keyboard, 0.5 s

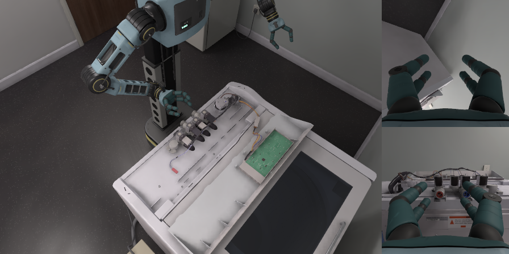R -19 892 678, 70 -26 -66, -68 0 -73, 64, tips 19 -41 131, 19 39 132, -19 39 132, -19 -40 132. L 521 885 1109, 51 65 -57, 81 -58 7, 60, tips 19 38 131, 19 -38 131, -19 -38 131, -19 38 131. Camera 1902, 2 84 54, 100 -2 0

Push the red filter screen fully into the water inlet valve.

R> a17 f5 s1 z3 thumb 0 2 0 index 0 -1 0 middle 0 -2 0 ring 0 1 0
